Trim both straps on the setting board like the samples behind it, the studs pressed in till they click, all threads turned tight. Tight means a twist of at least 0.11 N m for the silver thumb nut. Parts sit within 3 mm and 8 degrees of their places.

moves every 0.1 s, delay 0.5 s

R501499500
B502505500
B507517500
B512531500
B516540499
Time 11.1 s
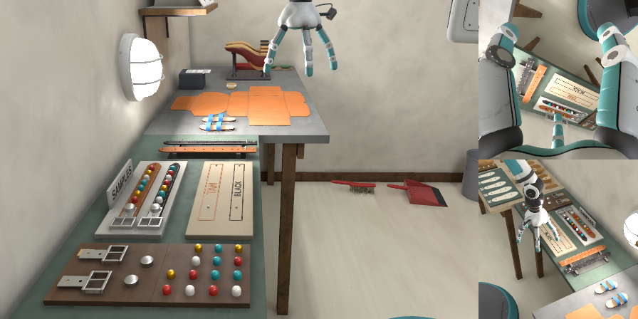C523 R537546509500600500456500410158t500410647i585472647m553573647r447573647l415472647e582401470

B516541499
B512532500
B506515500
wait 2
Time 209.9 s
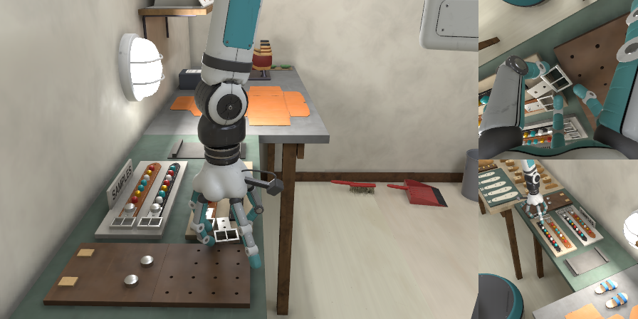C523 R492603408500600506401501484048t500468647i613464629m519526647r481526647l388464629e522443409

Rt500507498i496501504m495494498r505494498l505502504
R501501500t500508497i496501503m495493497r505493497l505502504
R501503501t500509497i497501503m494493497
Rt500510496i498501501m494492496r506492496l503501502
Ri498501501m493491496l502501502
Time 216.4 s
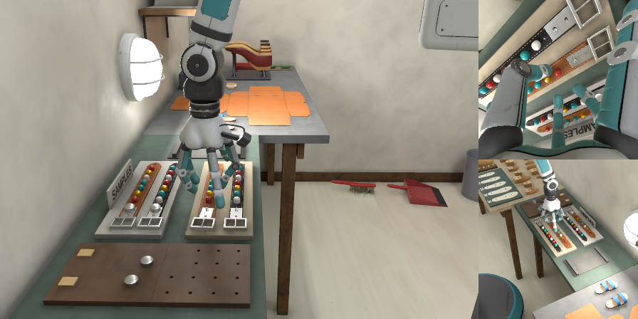C523 R483595441500600500400500503043t500476647i604467637m519526648r481526648l395467636e524439434

Rt500496503i488503491m496494493r504494492l508500492
Rt500485511i493499476m495492476r501495476l507498476
Rt500482512i500496459m499498460r499498460l501495460
Rt500484510i507495464m505506460r494506462l495494464
Rt500486509m504510472
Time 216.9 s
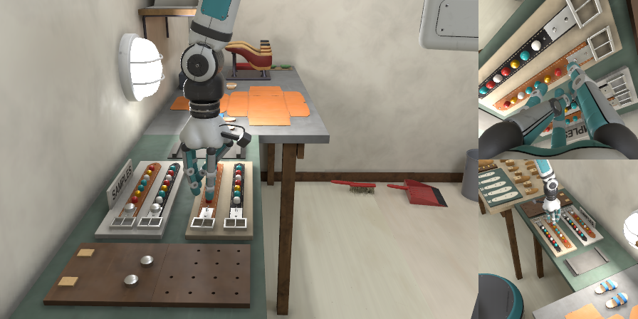C523 R483595441500600500400500503035t500524632i529495656m515522655r487523655l471497655e524439434

Rm501504487r499504487l496497492
Rt500493503i504498497m502504497r498503496l497498497
Ri502499496l498499497
R500501500500500496500t500496502
R499504500500500490500m501501500l499500498
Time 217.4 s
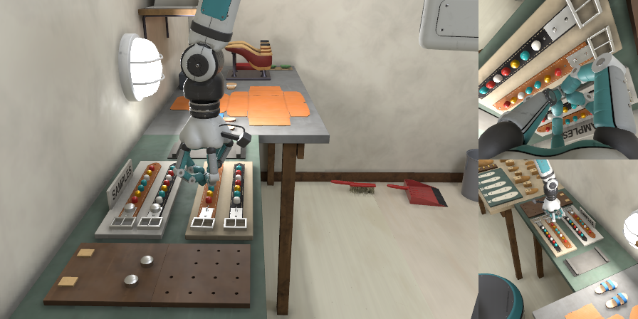C523 R483595441500600500400500503018t500509642i521494615m513516615r487517615l479494615e524439434

R499506500499500485500
R499506500499500484500
R500505500500500488500
R501502500500500494500
R502501501
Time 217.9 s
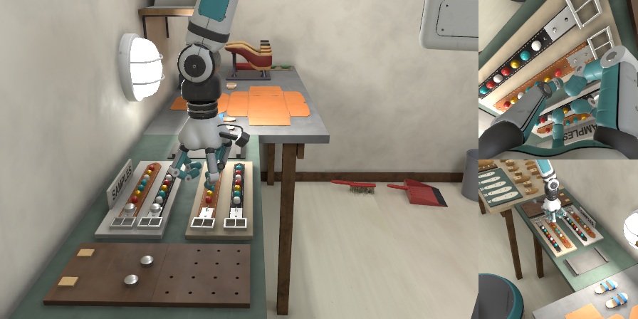C523 R482595441504600500400504503020t500500646i526492609m515522608r484521608l475491609e524440434

R502503501
R502504500
R501503500
R501506500
R501514501
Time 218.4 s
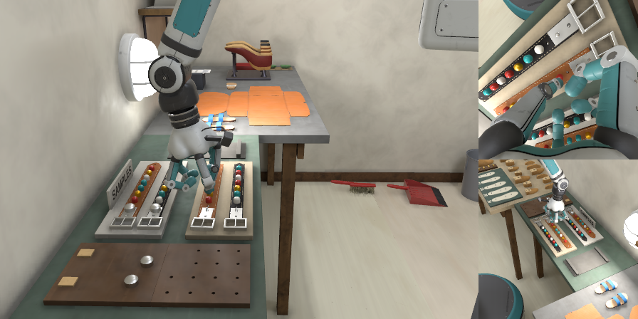C523 R482598441524597499403524503020t500500647i526492608m516522608r484522608l474492608e520450433

R501515501
R501515501
R501512501
R500505501
R500499501t500499501
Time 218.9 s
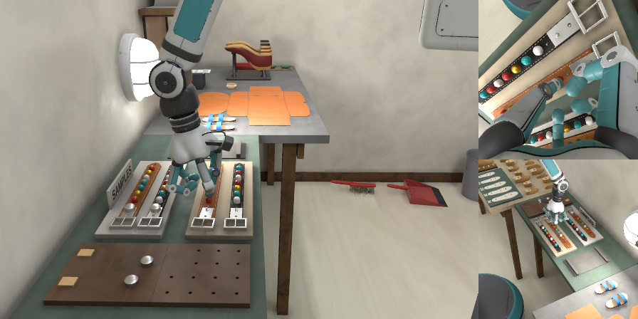C523 R483600441524597499403524503020t500500647i526492608m516522608r484522608l474492608e520452433

R501493501
R502490508
R503492520
R503499521
R502504512t500500499
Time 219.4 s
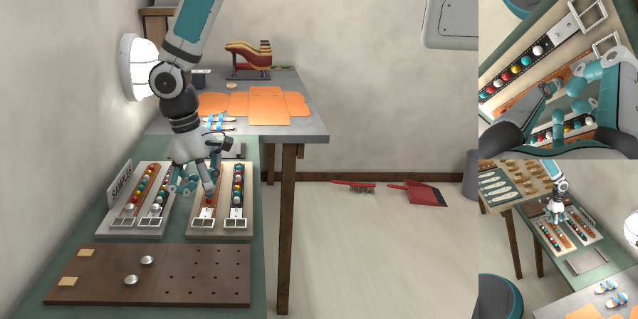C523 R482600441525597499403525503020t500499647i526492608m516522608r484522608l474492608e520453433

R501510503
R501516500
R502515500
R501515500t500501500
R500511500t500499501
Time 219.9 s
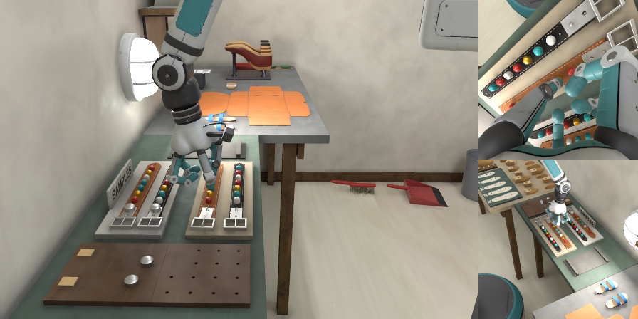C523 R483599447524597499403524503020t500500647i526492608m516522608r484522608l474492608e521451437

R500504500
R500498500t500500501
R501493500
R502490507t500500501
R503492520
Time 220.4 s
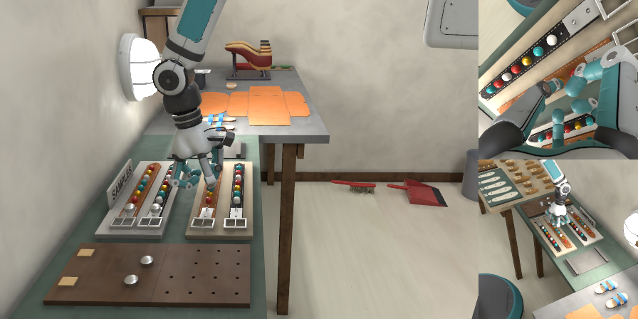C523 R483601447524597499403524503021t500501645i526492608m516522608r484522608l474492608e520454438

R503498522t500499500
R502504512
R501510503
R501516500
R501515499
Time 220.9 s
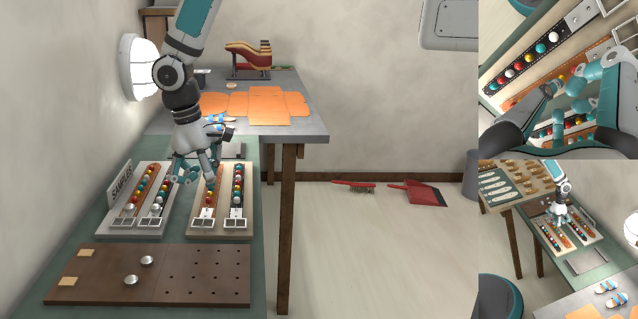C523 R482598450524597499403524503020t500500647i526492608m516522608r484522608l474492608e521451438

R502515500
R501511500
R501505500
R501498500t500499501
R501493500
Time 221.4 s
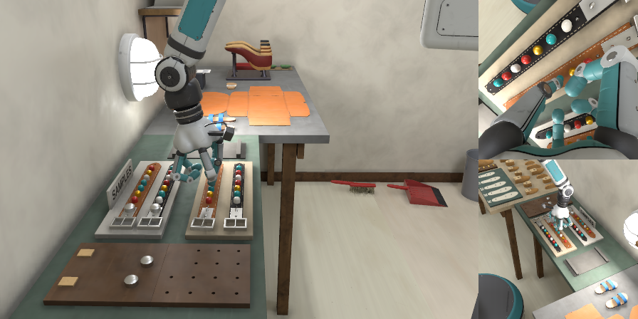C523 R483601454524597499403524503020t500500646i526492608m516522608r484522608l474492608e521454442

R502490507
R503492519
R503498522
R502504513
R501510503
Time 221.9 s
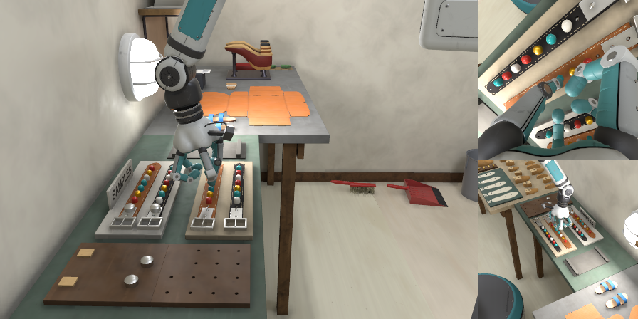C523 R483600454524597499403524503020t500500647i526492608m516522608r484522608l474492608e521454442

R501516499
R501515499
R500513500
R500509500t500503498
R500503500
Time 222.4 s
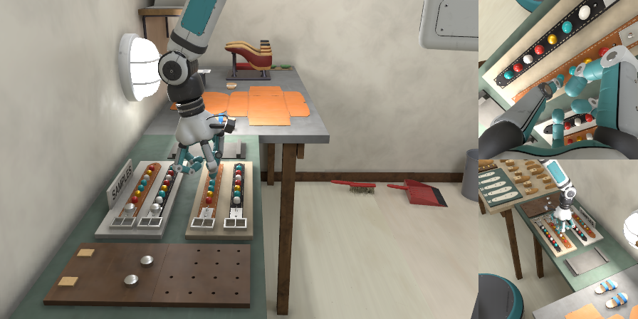C523 R483599461524597499403524503020t500500647i526492608m516522608r484522608l474492608e522453446

R500496500t500503498
R501491500t500504498
R502489507t500504498
R503492519t500500501
R503499522t500499501
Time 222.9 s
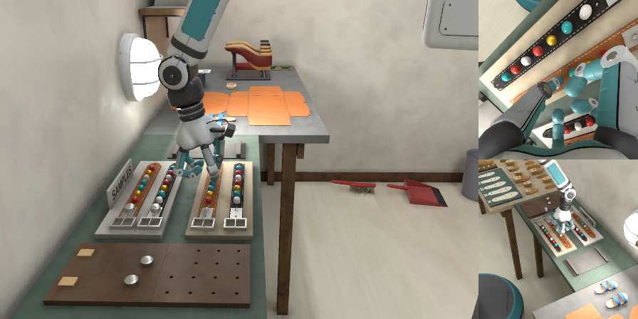C523 R483601461525597499403525503021t500498647i526492608m516522608r484522608l474492608e522456446

R501505513
R501510503t500499500
R501516499
R501515500
R502515500
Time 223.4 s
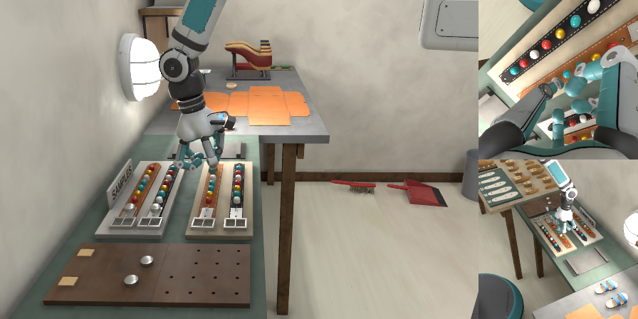C523 R483598467524597499403524503020t500501647i526492608m516522608r484522608l474492608e523453449

R501511500
R501505499
R501498499
R501493499t500499501
R502490500
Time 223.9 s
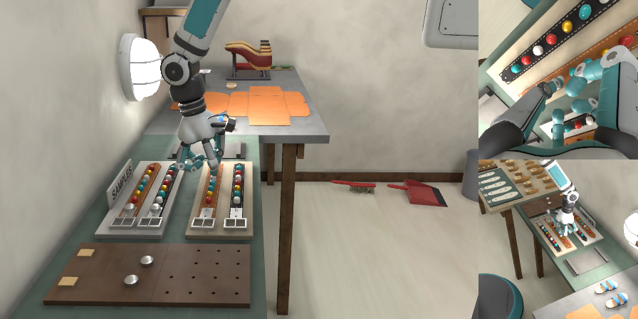C523 R483601468524597499403524503020t500501646i526492608m516522608r484522608l474492608e523456449

hold
Rt500501500
hold
hold
R501499513
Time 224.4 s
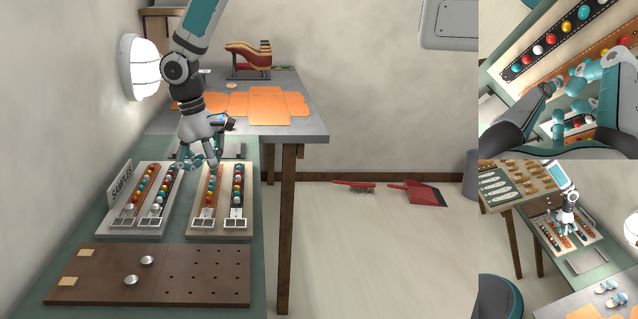C523 R483599468524597499403524503020t500499647i526492608m516522608r484522608l474492608e523455449

R502500524
R502503519
R501507507
R501513500
R501517499
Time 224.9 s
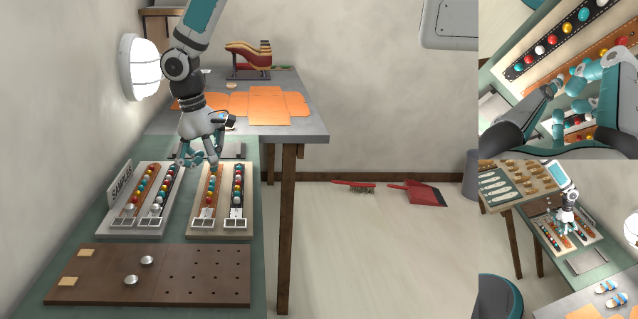C523 R483598470524597499403524503020t500500647i526492608m516522608r484522608l474492608e524454450

R501515500t500501499
R501514500t500502498
R501509499t500501498
R501502499t500500499
R501496499t500501499
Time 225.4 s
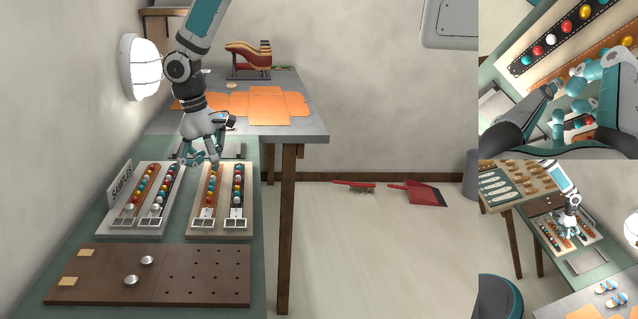C523 R483601474524597499403524503020t500500647i526492608m516522608r484522608l474492608e524458453

R501490502
R502490513
R503495523
R503502518
R502507507t500500501
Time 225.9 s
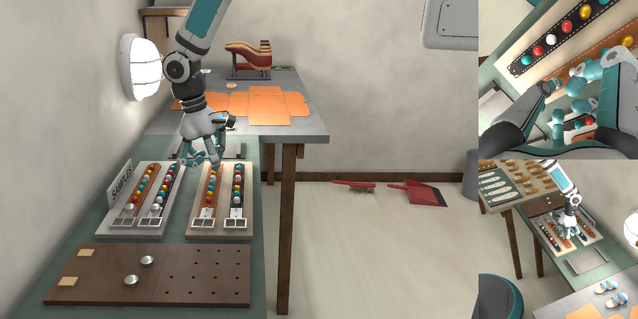C523 R483601474525597499403525503021t500498647i526492608m516522608r484522608l474492608e524458453

R501513500
R501517500
R501516500
R501515500
R501509500
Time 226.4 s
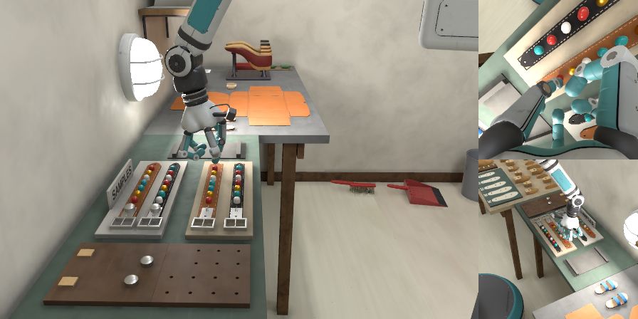C523 R484599481524597499403524503020t500500646i526492608m516522608r484522608l474492608e525457456

R501502500
R502496500
R504491499t500500499
R515491499
R527495499
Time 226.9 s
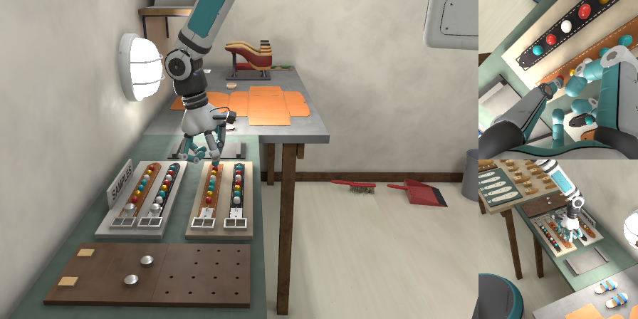C523 R484600481524597499403525503020t500500647i526492608m516522608r484522608l474492608e525460457

R532498499
R530499499
R522499499t500500501
R513500500
R506502500
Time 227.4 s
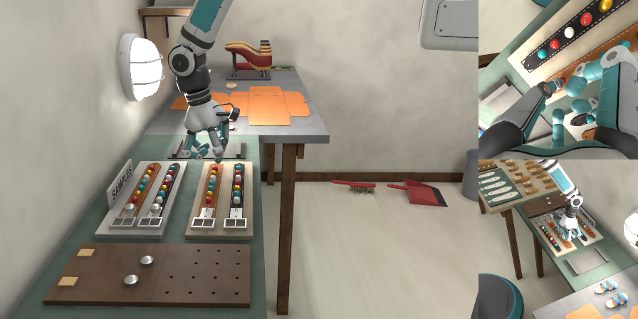C523 R487598481524597499403524503020t500500646i526492608m516522608r484522608l474492608e526455457

R502504500
R501504500
R501503500
R501510500
R501516500
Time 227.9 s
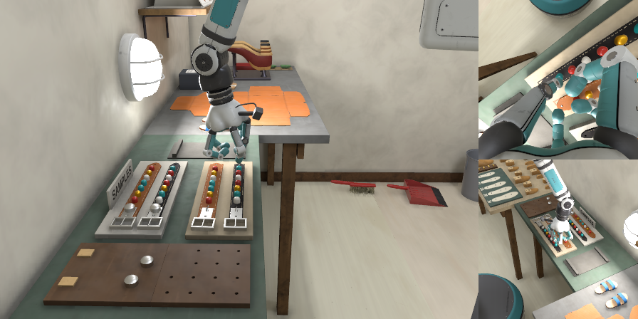C523 R498598481524597499403524503020t500500647i526492608m516522608r484522608l474492608e529448459

R500514500t500501499
R500512500
R500507500t500502498
R500500500t500503498
R500494500
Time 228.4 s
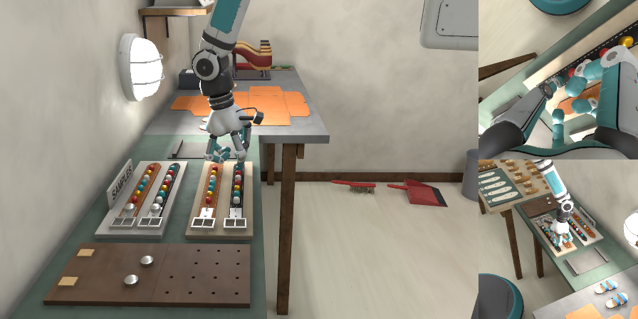C523 R499601481524597499403524503021t500498648i526492608m516522608r484522608l474492608e528451459

R501489498
R502491487
R501496477t500500501
R501502482
R501506493
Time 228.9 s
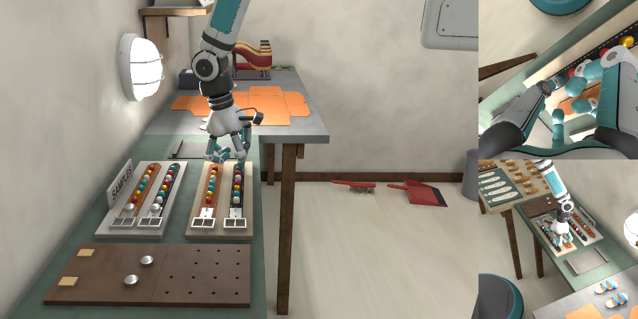C523 R499601481525597499403525503022t500498647i526492608m516522608r484522608l474492608e528451459

R501513500
R501517501
R500514501t500499500
R500512500
R500506500t500500499
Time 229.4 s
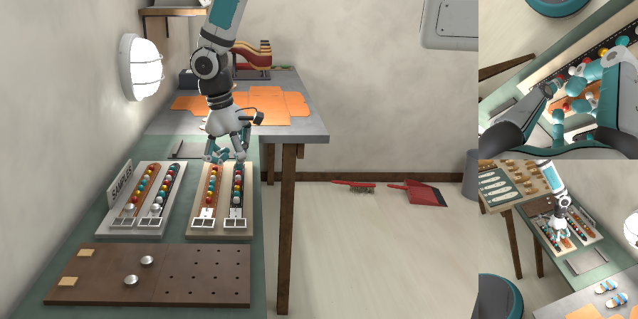C523 R498599474524597500403524503020t500500647i526492608m516522608r484522608l474492608e527448455

R500500500t500502498
R501494500t500503498
R502489498
R501490488t500503499
R501496478t500501500
